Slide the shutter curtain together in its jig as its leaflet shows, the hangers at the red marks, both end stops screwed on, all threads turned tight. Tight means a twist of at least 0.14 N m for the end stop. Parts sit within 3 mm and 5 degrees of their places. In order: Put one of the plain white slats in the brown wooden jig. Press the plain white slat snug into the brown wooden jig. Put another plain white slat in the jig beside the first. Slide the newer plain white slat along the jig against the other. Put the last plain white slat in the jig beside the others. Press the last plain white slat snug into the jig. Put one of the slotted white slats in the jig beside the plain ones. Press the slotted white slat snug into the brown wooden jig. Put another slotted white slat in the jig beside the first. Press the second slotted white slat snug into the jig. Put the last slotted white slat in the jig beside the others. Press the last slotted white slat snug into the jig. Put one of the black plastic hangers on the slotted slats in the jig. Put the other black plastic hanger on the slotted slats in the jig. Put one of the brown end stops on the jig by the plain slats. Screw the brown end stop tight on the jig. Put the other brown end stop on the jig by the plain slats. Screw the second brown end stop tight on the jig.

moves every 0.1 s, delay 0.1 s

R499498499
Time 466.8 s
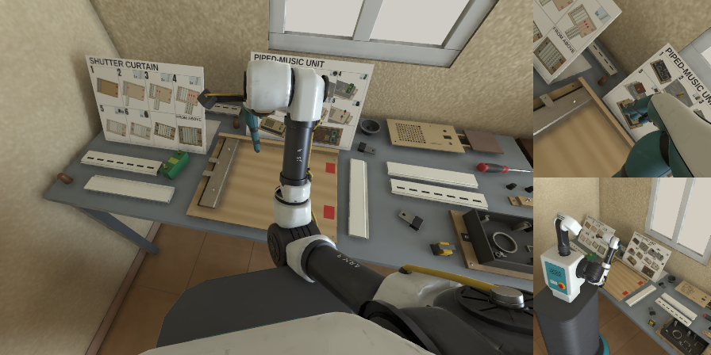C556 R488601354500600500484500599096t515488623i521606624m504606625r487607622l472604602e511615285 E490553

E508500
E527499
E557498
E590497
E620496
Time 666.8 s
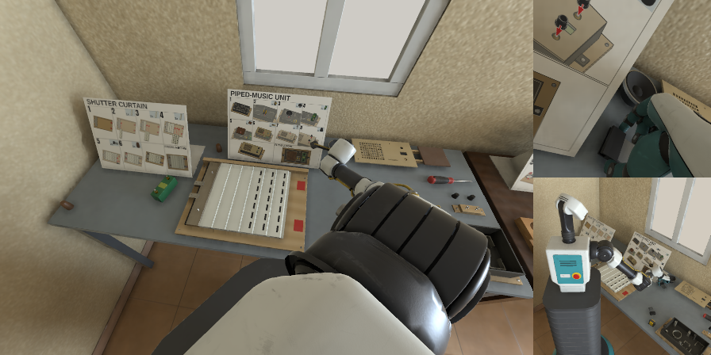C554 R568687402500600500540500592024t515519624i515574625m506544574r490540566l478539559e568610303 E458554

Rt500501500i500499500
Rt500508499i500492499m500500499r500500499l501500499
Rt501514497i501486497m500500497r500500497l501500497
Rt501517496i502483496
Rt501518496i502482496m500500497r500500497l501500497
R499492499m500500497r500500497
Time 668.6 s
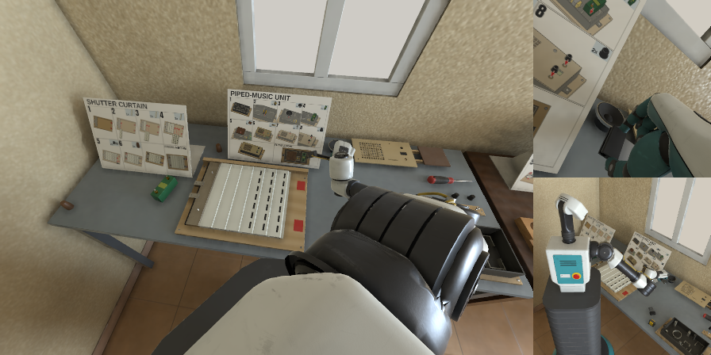C554 R567672399510593536538463585021t515522624i515572625m506545563r490542556l478542551e583603293 E458554

R495497491
R491497481
R484496466499499499500
R479496456499498499500
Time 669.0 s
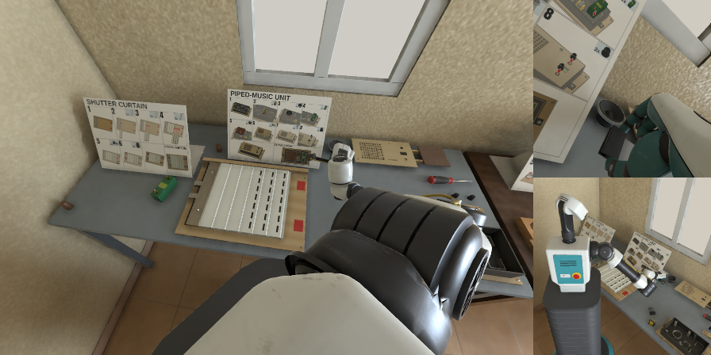C554 R565671394511593536538463585021t515522624i515572625m506545562r490542556l478542551e585602292 E458554

R480497458499498500500
R485498467499498500500
R487499473498498500500
R486500473497498500500
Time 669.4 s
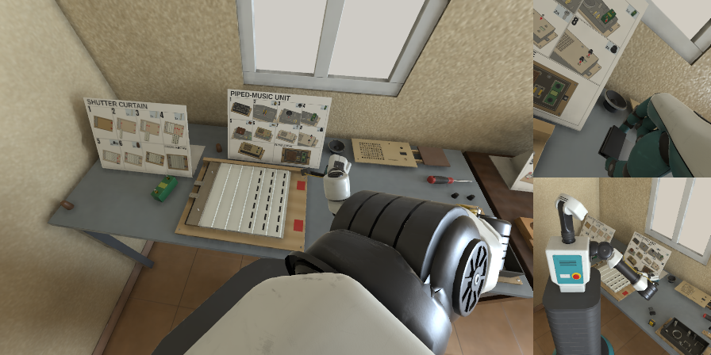C554 R558670378510593535535463586021t515522624i515572625m506545562r490542556l478542551e589599285 E458554

R482502464496498501500
R476503452494498501500
R473505444491497502500
R473506443488497503500
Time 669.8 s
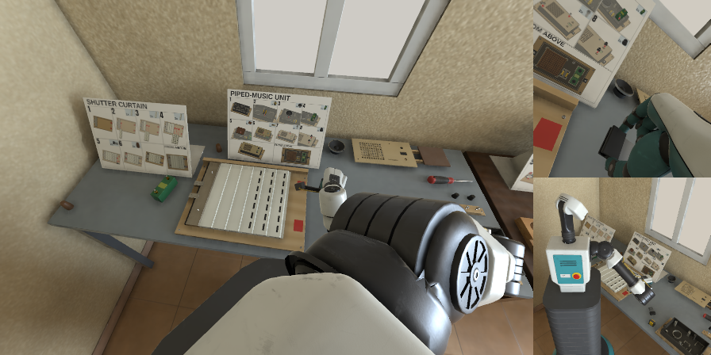C554 R548672358507596528532472590021t515522624i515572625m506545562r490542556l478542551e590602271 E458554

R474509444484497504500
R474510449482497504500
R479509460483498504500
R484507472487498504500
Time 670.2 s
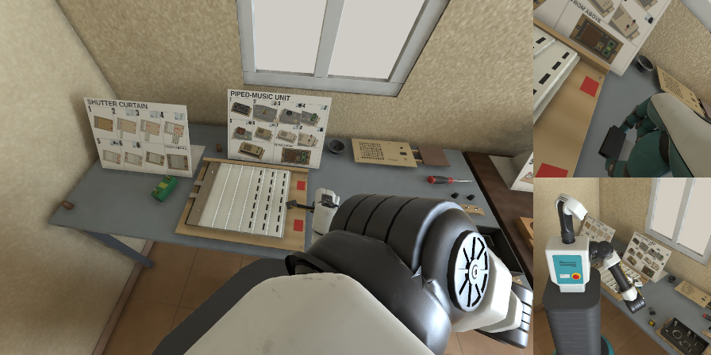C554 R539676337501600506530494595021t515522624i515572625m506545562r490542556l478542551e586607256 E458554

R491504485492499502500
hold
hold
hold
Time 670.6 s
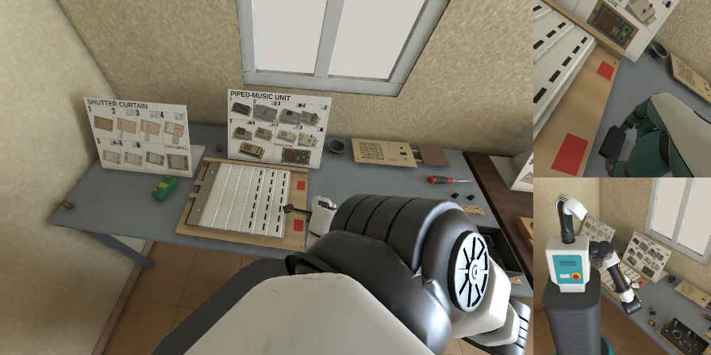C554 R537677333500600499530501596021t515522624i515572625m506545562r490542556l478542551e585608254 E458554

hold
hold
B496505505
B489513514
B480523525
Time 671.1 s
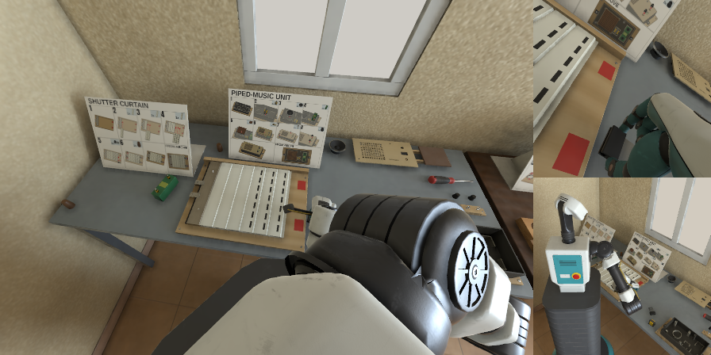C555 R537678332499600499529501596021t515522624i515572625m506545562r490542556l478542551e584607252 E458554

B473530533
B470534537
B470535537
B473531534
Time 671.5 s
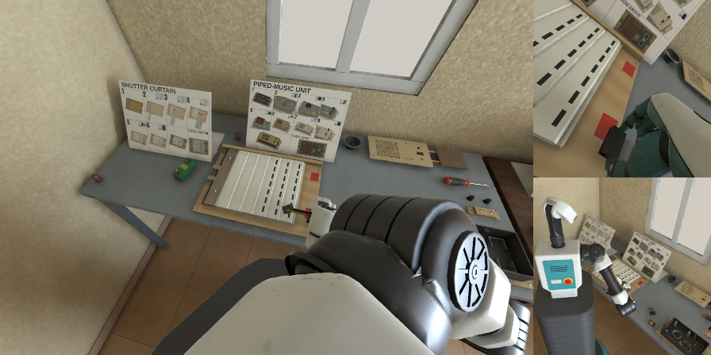C554 R537677333500600500530501595021t515522624i515572625m506545562r490542556l478542551e585608255 E458554

B478524527
Rt500518496r500501500 B487515517
hold
hold
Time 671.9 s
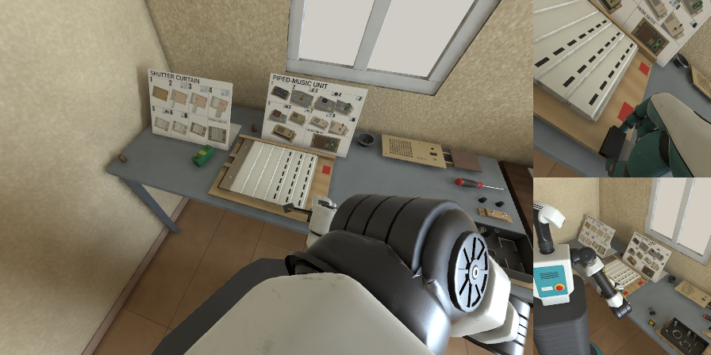C554 R537677335500600500530501596021t514522624i515572625m506545562r490543556l478542551e585608257 E458554

hold
hold
hold
hold
